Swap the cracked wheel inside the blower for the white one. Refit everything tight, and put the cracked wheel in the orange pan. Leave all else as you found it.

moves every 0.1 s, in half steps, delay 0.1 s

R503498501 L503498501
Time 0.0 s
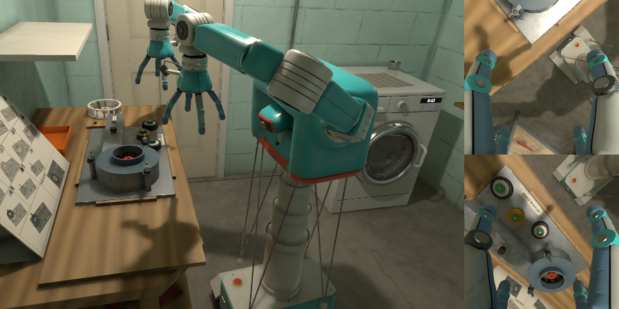C528 R449586534500600500532500405126t500427623i572500623m500572623r428500623e466551602 L482587462500600500468500595126t500573623i573500623m500427623r427500623e535546413

B500500503
B502500512
B503500526
R501496497 L501496497 B504501539
R503496497 B506502549
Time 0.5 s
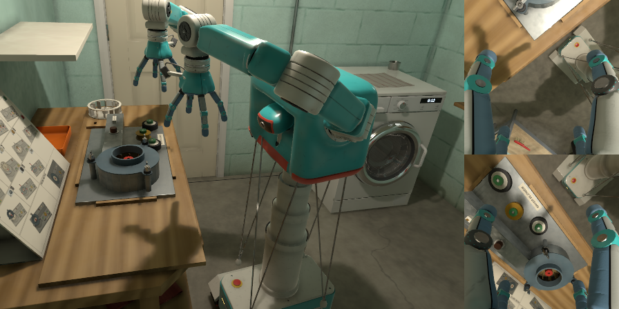C528 R448586529501600500537500407126t500427623i572500623m500572623r428500623e462551598 L485588458501600500463500593126t500573623i573500623m500427623r427500623e538546412

L502498499 B507504557
L499500498 B508506564
B509508567
B510511564
R500498500 B510513562
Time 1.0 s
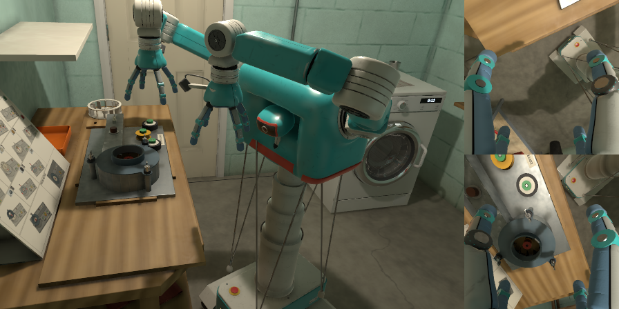C528 R448586498500600500559500419126t500427623i572500623m500572623r428500623e445551571 L502587440500600501441500581126t500573623i573500623m500427623r427500623e563546409

B510516561
B511519558
B511521553
L502498499 B511523540
L501498502 B510525529
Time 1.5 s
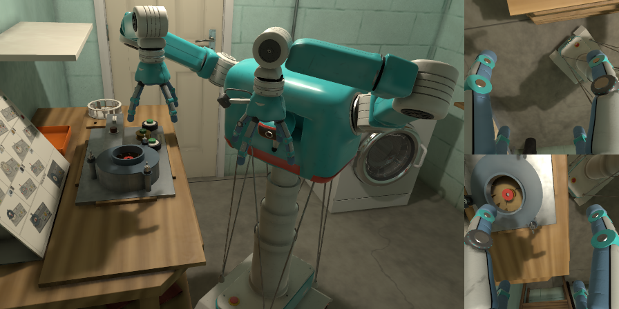C528 R456586466500600501579500439126t500427623i572500623m500572623r428500623e433551534 L524588424500600501421500562126t500573623i573500623m500427623r427500623e592546412

B508527518
B505529507
L499496504 B503530500
R502494508
hold
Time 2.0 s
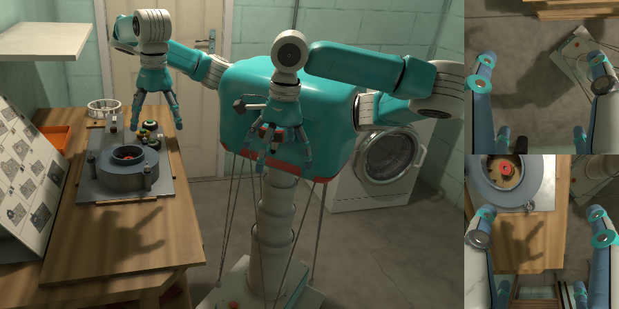C528 R459586457500600501583500445126t500427623i572500623m500572623r428500623e430551520 L529587421500600501417500555126t500573623i573500623m500427623r427500623e600546414

hold
hold
hold
hold
hold
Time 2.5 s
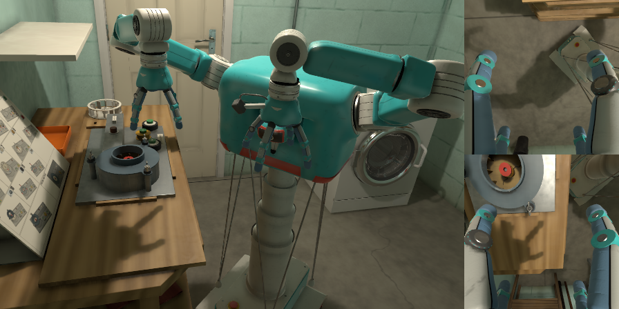C528 R459586458500600500583500444126t500427623i572500623m500572623r428500623e430551521 L529587421500600501417500556126t500573623i573500623m500427623r427500623e600546413

hold
hold
L501498502 B500500500
R501508502e497514499 L501510502e494534487
R501526502e496536495 L501526502e488570476
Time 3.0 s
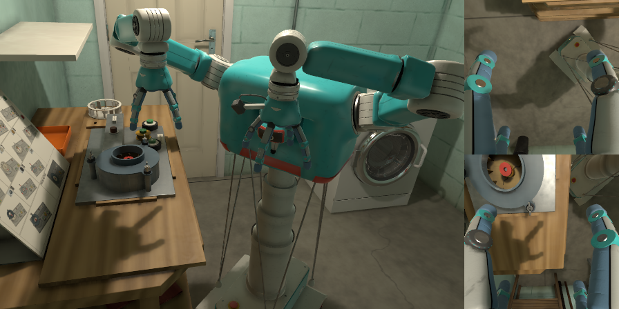C528 R458586458500600500583500444126t500427623i572500623m500572623r428500623e430551521 L529588421500600501417500556126t500573623i573500623m500427623r427500623e600546413

R499540498e494550494 L500540500e484588476
R500542500e494550494 L500540500e485586480
R503532503e494544495 L501532502e484576484
R503514503e497528497 L501516504e486554488
Le489530493
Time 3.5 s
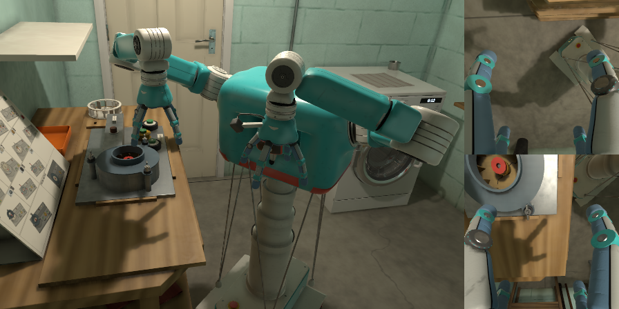C528 R458596457500600501583500444126t500427623i572500623m500572623r428500623e429562519 L528597420500600501417500556126t500573623i573500623m500427623r427500623e596567408

hold
L503500503
hold
hold
R496508508t500508500i492500500m500492500r508500500e495496510 L525496494e530486503
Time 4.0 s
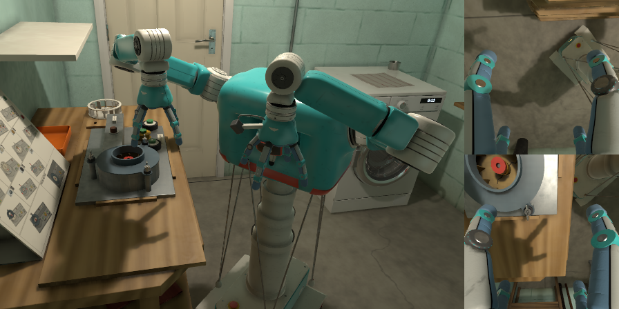C528 R458596457500600500583500444126t500427623i572500623m500572623r428500623e429564519 L529598420500600501417500556126t500573623i573500623m500427623r427500623e595571407

R489520512500498500500t500512500i488500500m500488500r512500500e492492521 L550496486e563472505
R487522512t500511500i489500500m500489500r511500500e491490524 L564496484e576468509
R487526512500496500500t500509499i490500499m500490499r510500499e490494522 L565496481e578472513
R483544514498494501500t500506500i490500500m500490500r510500500e484508522 L567498481e575486512
R482562516498494501500t500505500i489500500m500489500r511500500 L567498481
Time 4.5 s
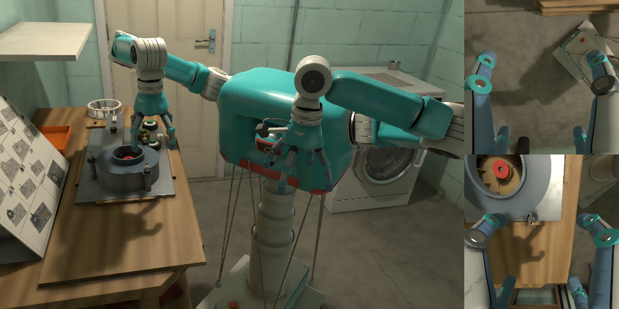C528 R456602460500600501584500446106t500440623i560500624m500560624r440500624e427562524 L541598417500600500417500556126t500573623i573500623m500427623r427500623e610564409

R487560512500496500500t500505500i488500500m500488500r512500500 L562498483
R494548506500496500500t500506500i489500500m500489500r511500500 L552498486
R499526503t500508500i489500500m500489500r511500500 L531496492
Rt500508500i488500500m500488500r512500500
Rt500509500i488500500m500488500r512500500
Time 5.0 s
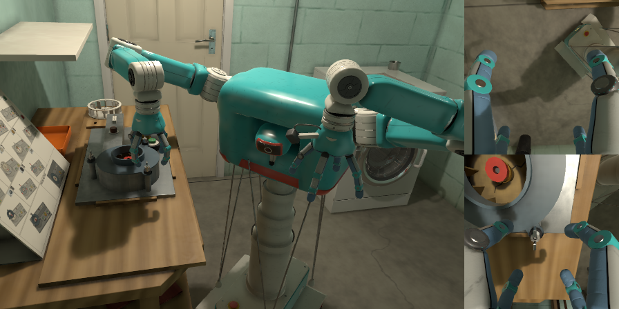C528 R453615462500600500586500449079t500450623i543500623m500543623r457500623e423567527 L555598412500600500417500556126t500573623i573500623m500427623r427500623e624565411

Rt500508500i488500500m500488500r512500500 L501498502
Rt500511500i487500500m500487500r513500500
Rt500512500i494500500m500494500r506500500
R503496501t500512500i494500500m500494500r506500500 L503496501
R503494501t500513500i496500500m500496500r504500500 L503494501
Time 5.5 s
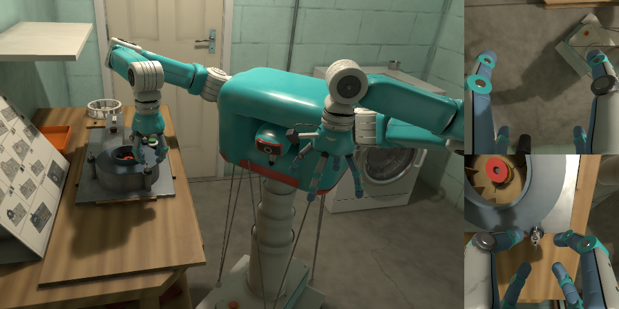C528 R453615462500600500586500449049t500465623i528500624m500528624r472500624e423567527 L555598412500600500417500556126t500573623i573500623m500427623r427500623e624565411

Rt500505499i489500497m500489497r511500497
Rt500519491i470500484m500470484r530500484
Rt500506498i492500497m500492497r508500497
Rt500517493i482500490m500482490r518500490 L501498502
R497502503t500498504i508500507m500508507r492500507
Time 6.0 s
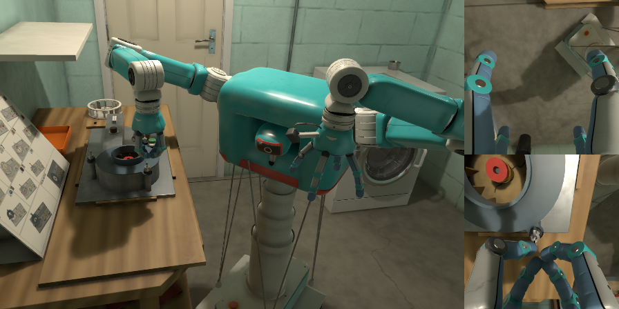C528 R453615462500600500586500449013t500483619i509500617m500509617r491500617e423567527 L555597412500600500417500556126t500573623i573500623m500427623r427500623e624565411

R491510505t500502504
R489516506500498500500t500495505i507500507m500506506r493500507
R489518506t500501502
R494520506500498500500t500503499i496500499m500495499r504500499
R497522503t500513493i482500489m500482490r518500489
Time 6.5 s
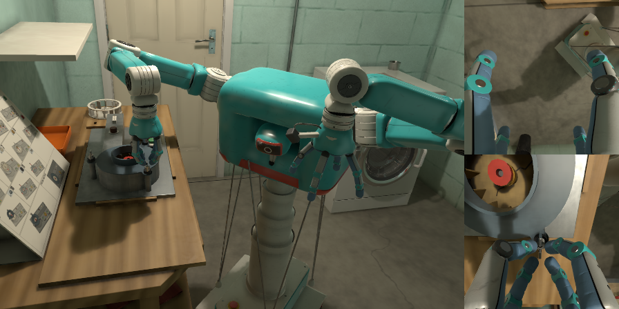C528 R450619463500600500587500450017t500484623i515500623m500514623r485500623e422569528 L555597412500600500417500556126t500573623i573500623m500427623r427500623e624565411

R498516501500474500500t500504498i494500497m500495498r506500497
R501506502500430500500t500498502i504500502m500505502r496500502
R501504502500400500500t500495503i504500502m500504502r497500502 L501498502
R501504502501388502500t500502499i494500497m500494497r506500497
R503498501501388502500t500499501i502500501m500502501r498500501
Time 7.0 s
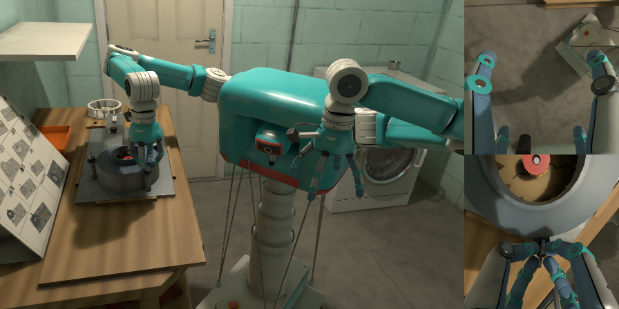C528 R450622463500600500600500502012t500486623i513500622m500512622r487500622e421573528 L555598412500600500417500556126t500573623i573500623m500427623r427500623e624565411

R503496501500388500500
R501496502500388500500i504500502m500506503e498506501
R501496502500388500500m500503501r498500501
R503496501500388500500i502500501
R501498502500386500500
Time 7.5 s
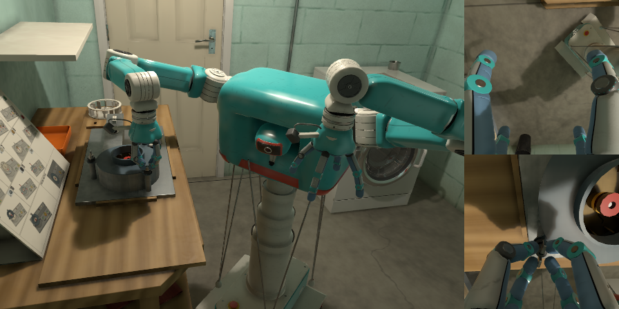C528 R450622463500600500548499588015t500486623i515500623m500514623r485500623e420576527 L555597412500600500417500556126t500573623i573500623m500427623r427500623e624565411

R501498502498386501500
R501498502498388501500
R501498502500388500500i499500500
R501496502501388502500
R501498502501388502500r501500500
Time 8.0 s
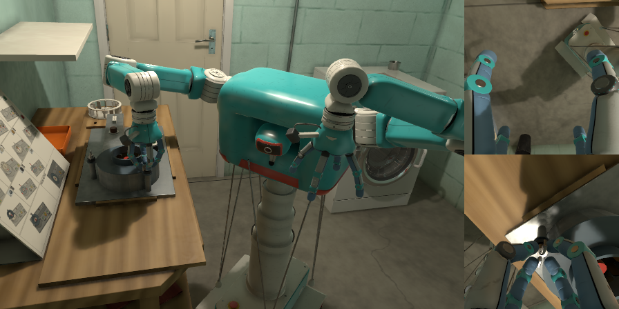C528 R450622463500600500447500585015t500486623i516500624m500514623r485500624e419580527 L555597412500600500417500556126t500573623i573500623m500427623r427500623e624565411

R503498501500386500500e501506496
R503498501500386500500i498500499
R502496499500388500500
R502496499500388500500
R501498502500388500500i497500499r502500499
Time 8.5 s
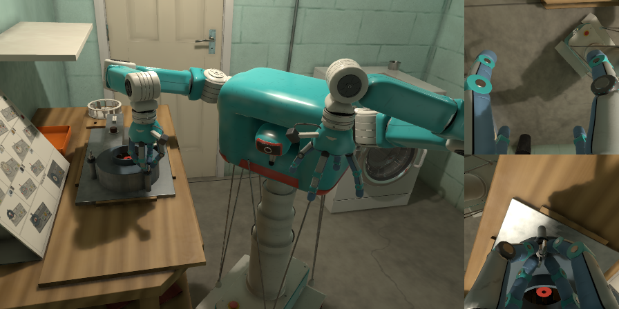C528 R450622463500600500400500496015t500486623i515500624m500514623r485500624e419582526 L555597412500600500417500556126t500573623i573500623m500427623r427500623e624565411

R501496502500388500500
R501496502500388500500
R503498501500388500500r502500499
R503498501500388500500i498500499e501492502
R501494502500388500500r503500499e501482504
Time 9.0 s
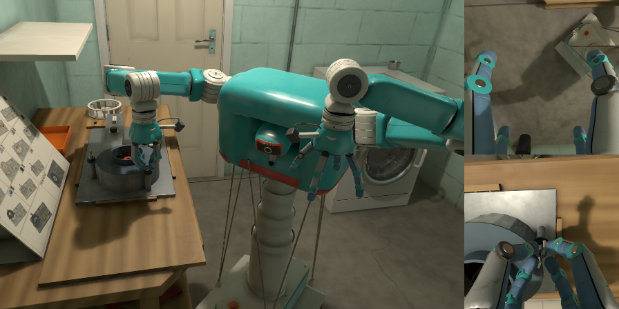C528 R450622463500600500453500411015t500486623i514500624m500514623r485500624e419585525 L555597412500600500417500556126t500573623i573500623m500427623r427500623e624565411

R501492502498388501500i498500499
R501484502500412500500
R501470502500456500500r503500498
R503468501500516500500
R501484502500574500500i500500499r501500500
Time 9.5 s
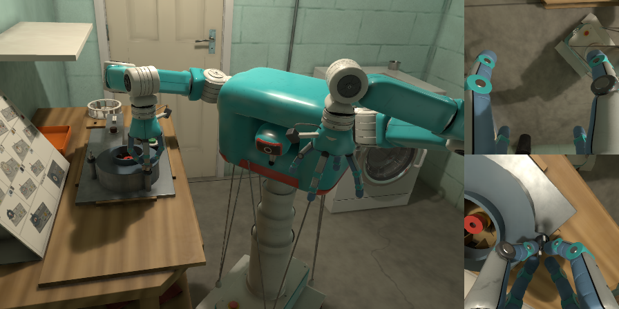C528 R450618463500600500521500402015t500486623i513500623m500514623r487500623e419583525 L555598412500600501417500556126t500573623i573500623m500427623r427500623e624565411

R500496500500608500500i501500501r499500501e502480506
R501498502500618500500i502500501r498500501
R501496502500620500500
R501498502500620500500
R501498502500620500500
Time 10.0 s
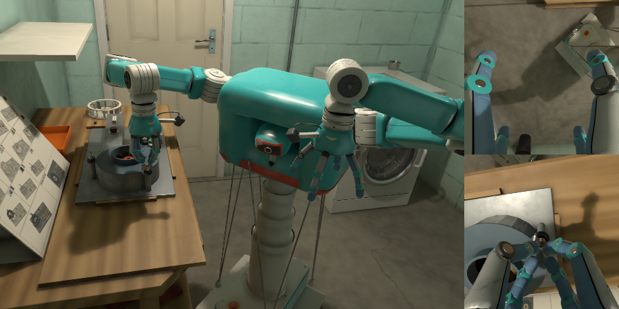C528 R450617463500600500436500423015t500486623i514500623m500514623r486500623e420579526 L555597412500600500417500556126t500573623i573500623m500427623r427500623e624565411

R503496501500618500500
R503496501500620500500
R501496502500620500500
R499498503500620500500e502480508
R501498502498620501500
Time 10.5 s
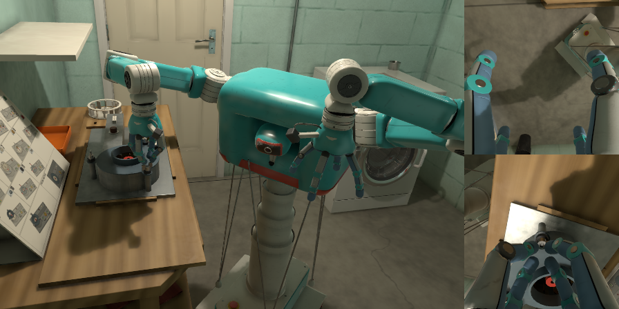C528 R450617463500600501406500534015t500486623i514500623m500514623r486500623e420576526 L555597412500600500417500556126t500573623i573500623m500427623r427500623e624565411

R503496501498620501500
R501498502500618500500
R501498502500620500500
R501498502500620500500
R501496502500620500500e506480505
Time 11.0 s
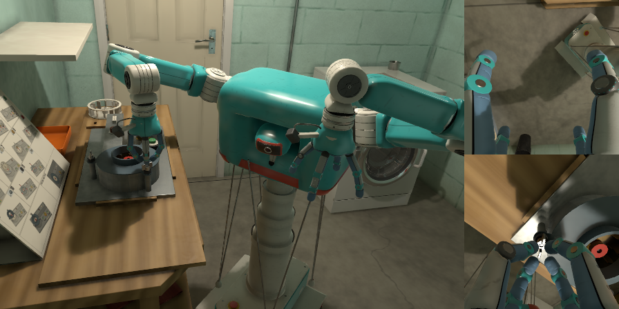C528 R450617463500600500490500600015t500486623i514500623m500514623r486500623e421572528 L555598412500600500417500556126t500573623i573500623m500427623r427500623e624565411

R501496502500620500500
R501496502498620501500
R501498502498620501500
R501496502500620500500
R503496501500620500500
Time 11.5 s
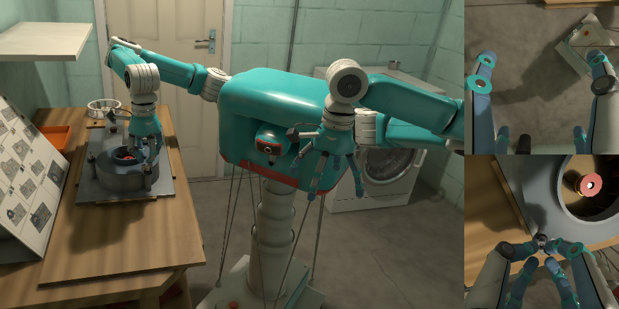C528 R450617463500600500585500552015t500486623i514500623m500514623r486500623e422567529 L555597412500600500417500556126t500573623i573500623m500427623r427500623e624565411

R502508499500594500500
R503526501500544500500
R501528502
R501512502
hold
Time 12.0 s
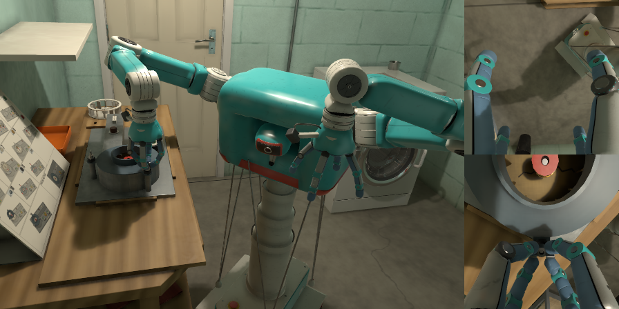C528 R450622463500600501600500501015t500486623i514500623m500514623r486500623e422567529 L555597412500600500417500556126t500573623i573500623m500427623r427500623e624565411

hold
hold
R500498500500450500500
R501498502500402500500
R501498502500384500500
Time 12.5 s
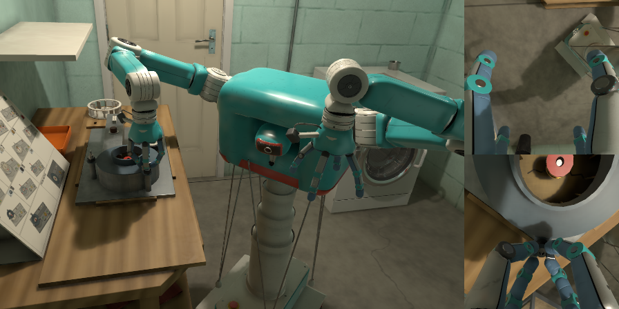C528 R450622463500600500596500526015t500486624i514500623m500514623r486500623e422568528 L555597412500600500417500556126t500573623i573500623m500427623r427500623e624565411

R501498502500380500500
R501498502500380500500
R503496501500380500500
R503498501500380500500t500500499
R501498502500380500500e497510499
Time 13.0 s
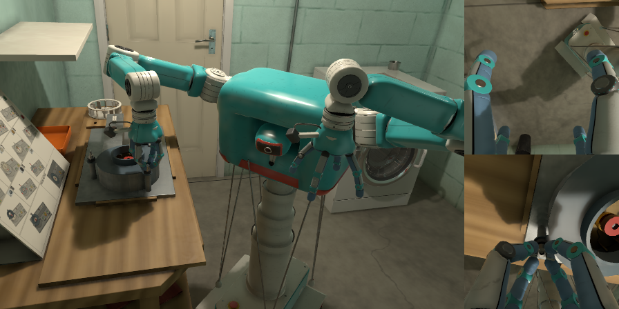C528 R450622463500600500519500598016t500486624i514500623m500515623r486500623e421573528 L555597412500600500417500556126t500573623i573500623m500427623r427500623e624565411

R501496502500380500500m500499501
R503496501500380500500
R503498501500380500500t500501500
R501498502500380500500
R501496502500382500500m500499499
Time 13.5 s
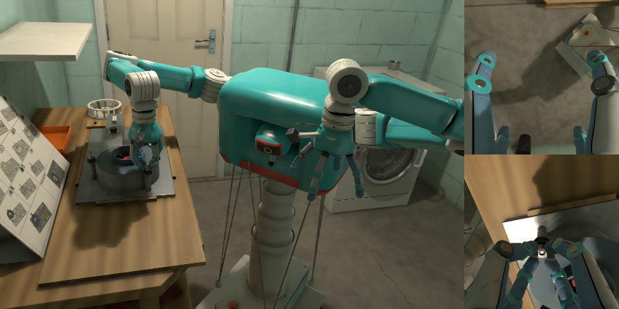C528 R450622463500600500427500568016t500485623i514500623m500515624r486500623e420576527 L555597412500600500417500556126t500573623i573500623m500427623r427500623e624566411

R501496502500380500500t500501500e499506498
R501498502500378500500
R503496501498380501500
R503498501500380500500m500498499
R500498500500380500500
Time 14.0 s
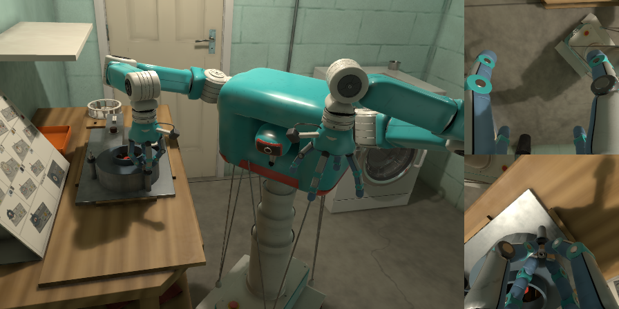C528 R450622463500600500411500454016t500486623i514500623m500515624r486500623e419580527 L555597412500600500417500556126t500573623i573500623m500427623r427500623e624566411

R500496500500380500500
R503496501500380500500m500498499
R503494501500378500500e499506498
R503490501498388501500
R503476501498430501500
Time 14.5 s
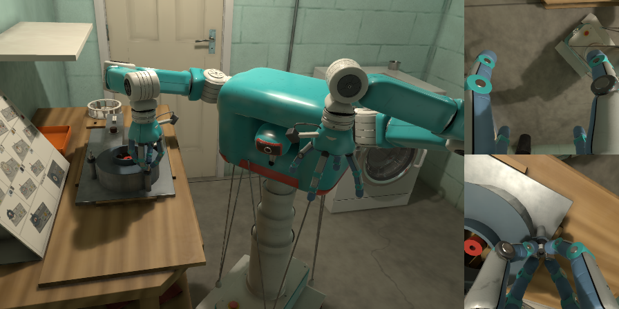C528 R450622463500600501491501400016t500486623i514500623m500515623r486500623e419583525 L555597412500600500417500556126t500573623i573500623m500427623r427500623e624565411

R501468502500482500500
R501474502500544500500m500498499
R501490502500594500500m500501500
R501498502500616500500
R501498502500620500500e503482503
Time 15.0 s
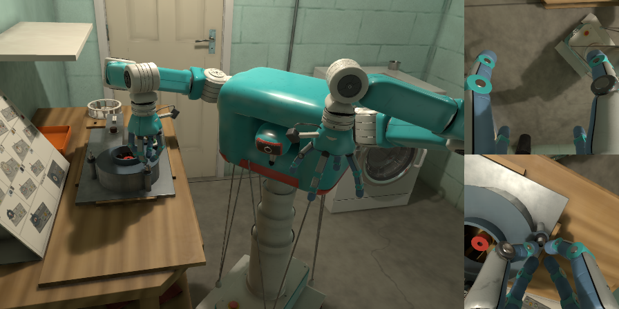C528 R450617463500600500487500401014t500486623i514500623m500513623r486500623e420581525 L555597412500600500417500556126t500573623i573500623m500427623r427500623e624565411

R501496502500622500500
R501496502500620500500
R501498502499618498500
R501498502499620498500
R501496502500620500500e502484506
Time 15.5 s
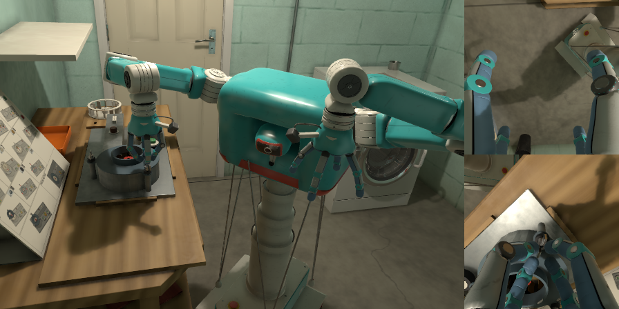C528 R450617463500600500405500468015t500486623i514500623m500514623r486500623e420577526 L555597412500600500417500556126t500573623i573500623m500427623r427500623e624566411

R501496502500620500500
R503498501500620500500
R503498501500620500500e505480503
R501498502500620500500
R501496502500620500500
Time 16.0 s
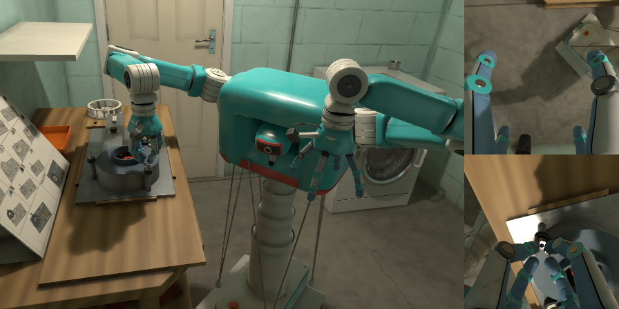C528 R450617463500600500439500579015t500486623i514500623m500514623r486500623e421573527 L555597412500600500417500556126t500573623i573500623m500427623r427500623e624565411

R501496502500620500500
R500496500498620501500
R501498502500620500500
R501498502500620500500e506480505
R501496502500618500500
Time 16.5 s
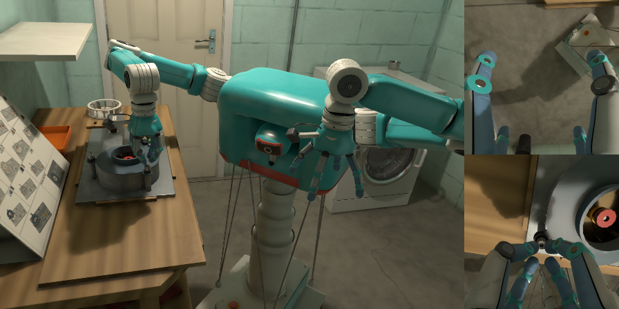C528 R450617463500600500544500590015t500486623i514500623m500514623r486500623e422569528 L555597412500600500417500556126t500573623i573500623m500427623r427500623e624565411

R503496501500620500500
R503498501500620500500
R501500502500612500500
R501516502500572500500
R501528502
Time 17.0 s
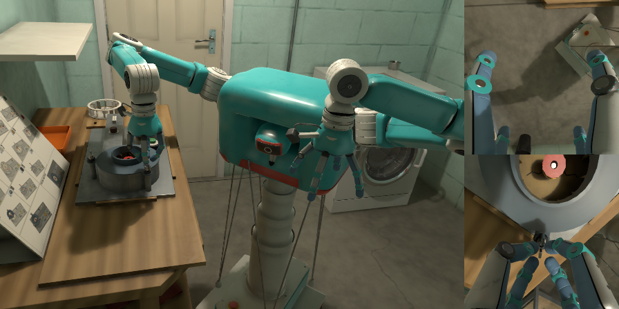C528 R450617463500600501599500512015t500486623i514500623m500514623r486500623e423565529 L555598412500600500417500556126t500573623i573500623m500427623r427500623e624565411

R501522502
hold
hold
hold
R501498502500450500500
R501498502500402500500e497508499
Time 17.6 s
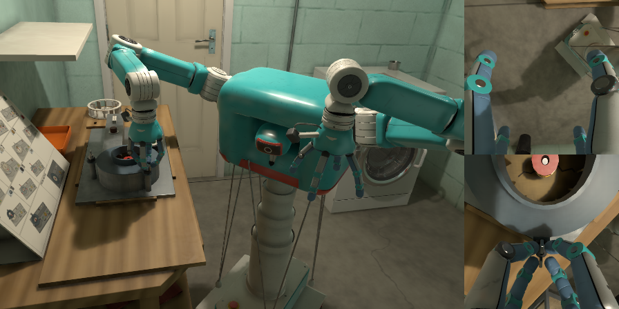C528 R450622463500600500600500501015t500486623i514500623m500514623r486500623e423566529 L555597412500600500417500556126t500573623i573500623m500427623r427500623e624565411

R501498502500384500500
R503496501498380501500
R503498501500380500500
R501498502500380500500
R501498502500378500500i499500499
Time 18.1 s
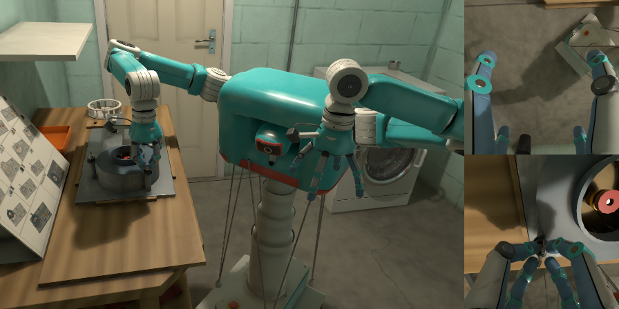C528 R450622463500600500560500580015t500486623i515500624m500514623r485500623e421570528 L555597412500600500417500556126t500573623i573500623m500427623r427500623e624565411

R501496502500380500500e497510499
R501496502500380500500r501500500
R503496501498380501500
R501498502498380501500
R501498502500380500500i498500499
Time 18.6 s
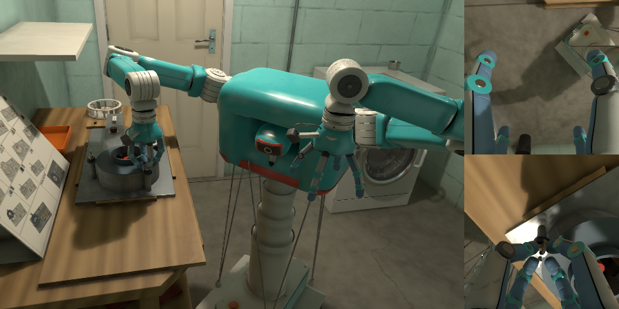C528 R450622463500600500444500583015t500486623i515500623m500514623r485500623e420574528 L555597412500600501417500556126t500573623i573500623m500427623r427500623e624566411

R503498501501380502500e499510496
R502496499500378500500
R503496501500378500500
R501498502500380500500
R503496501500382500500i498500500
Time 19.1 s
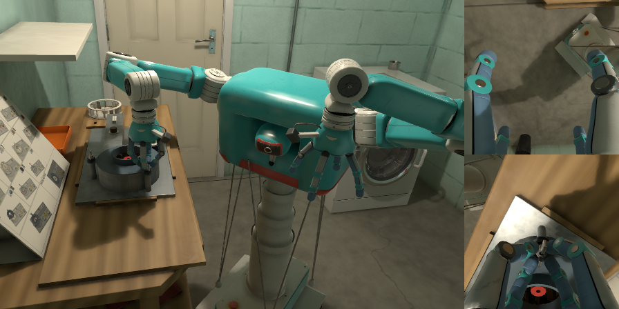C528 R450622463500600500400500497015t500486623i515500623m500514623r485500624e420578527 L555597412500600500417500556126t500573623i573500623m500427623r427500623e624565411

R503496501500380500500e499506498
R501498502500380500500i498500500r502500499
R501496502500380500500
R501494502500380500500
R501490502498388501500
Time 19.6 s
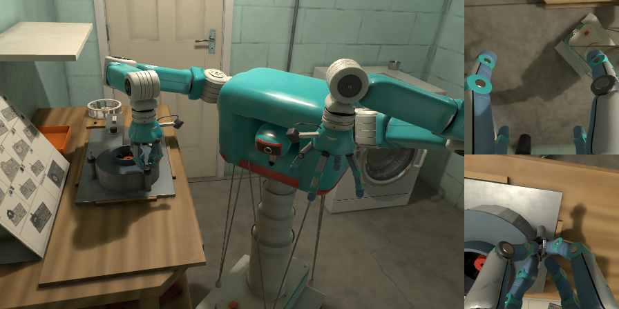C528 R450621463500600500470500405015t500486623i514500623m500514623r485500624e419581526 L555597412500600500417500556126t500573623i573500623m500427623r427500623e624565411

R503476501498430501500
R503468501501482502500i498500499
R503476501500546500500
R501490502500594500500i501500500r499500500e503480503
R499498503500616500500
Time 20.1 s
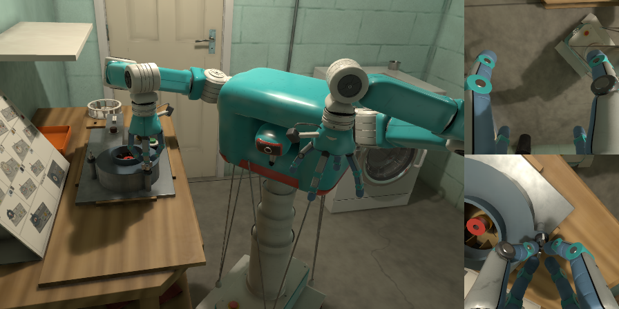C528 R450617463500600500508500400015t500486623i513500623m500514623r487500623e420580525 L555597412500600500417500556126t500573623i573500623m500427623r427500623e624565411

R501496502500618500500
R501498502500620500500
R500498500500620500500
R501496502500620500500e502484506
R501496502500620500500
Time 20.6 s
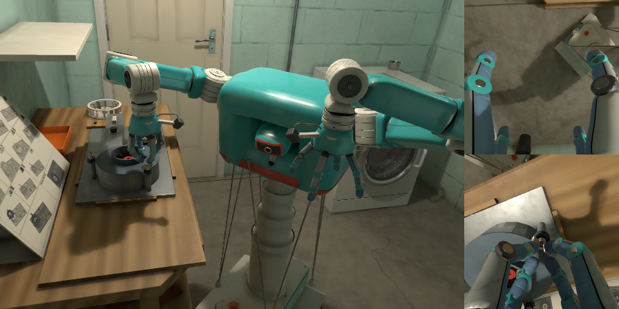C528 R450617463500600501415500448015t500486623i514500623m500514623r486500623e420576526 L555597412500600500417500556126t500573623i573500623m500427623r427500623e624565411

R501496502498620501500
R501498502498620501500
R501498502500620500500e504482505
R503498501499620498500
R503496501500620500500
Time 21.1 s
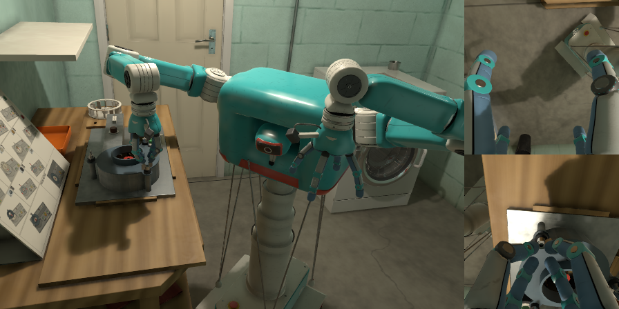C528 R450617463500600501416499554015t500486623i514500623m500514623r486500623e421572527 L555598412500600500417500556126t500573623i573500623m500427623r427500623e624565411

R501496502500620500500
R500496500498620501500
R501498502498620501500e506478506
R501498502500620500500
R501496502500620500500
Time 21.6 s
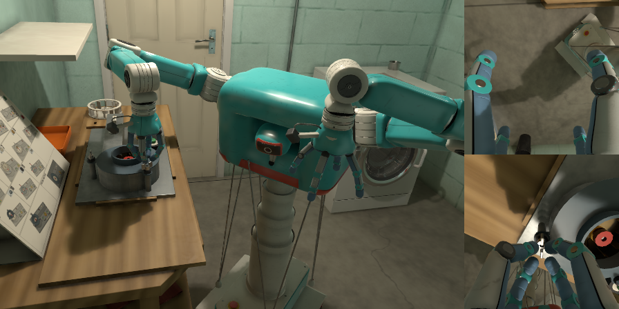C528 R450617463500600500512500599015t500486623i514500623m500514623r486500623e422568529 L555598412500600500417500556126t500573623i573500623m500427623r427500623e624565411

R501496502500620500500
R501496502500620500500
R503498501500620500500
R503500501500612500500e508482504
R501516502500570500500
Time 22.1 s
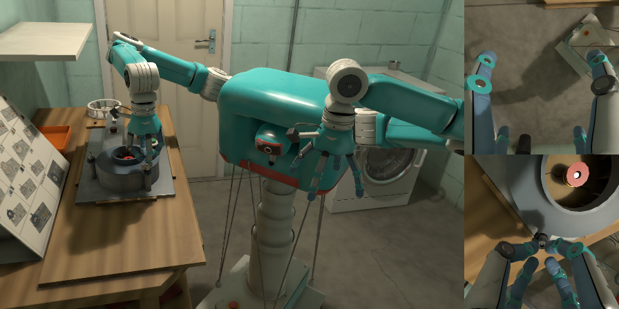C528 R450617463500600500591500542015t500486623i514500623m500514623r486500623e424563529 L555597412500600500417500556126t500573623i573500623m500427623r427500623e624565411

R501528502498524501500
R501524502500504500500
hold
hold
hold
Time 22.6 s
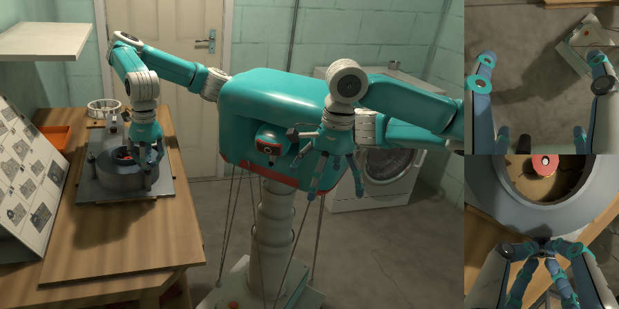C528 R450622463500600500600500501015t500486623i514500623m500514623r486500623e424564529 L555597412500600500417500556126t500573623i573500623m500427623r427500623e624566411

R501496502500450500500
R501496502500400500500
R501498502500382500500
R501498502500382500500m500499500e495512497
R503498501500380500500
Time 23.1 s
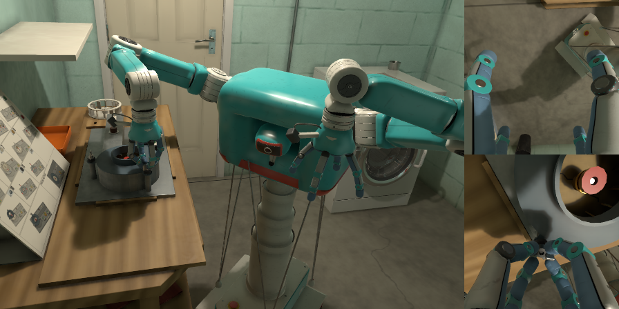C528 R450622463500600500576500565016t500486623i514500623m500515623r486500623e423566529 L555597412500600500417500556126t500573623i573500623m500427623r427500623e624566411

R503496501500380500500t500499500
R501498502500380500500
R502498499500380500500m500499500
R503496501500380500500
R501496502500380500500t500501500e496510501
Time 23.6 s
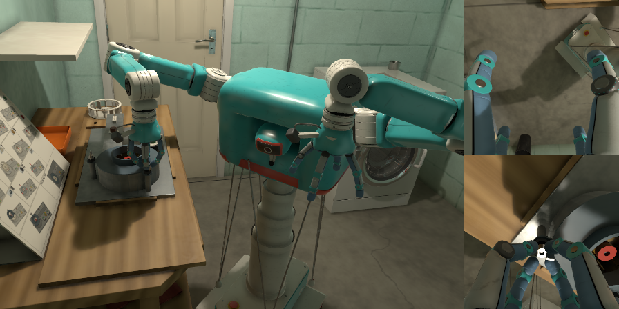C528 R450621463500600501475499597017t500485623i514500623m500515623r486500623e421571528 L555597412500600500417500556126t500573623i573500623m500427623r427500623e624565411

R501498502500380500500
R501496502500380500500
R501498502500380500500m500498499
R501498502500380500500
R503498501500380500500e497510499
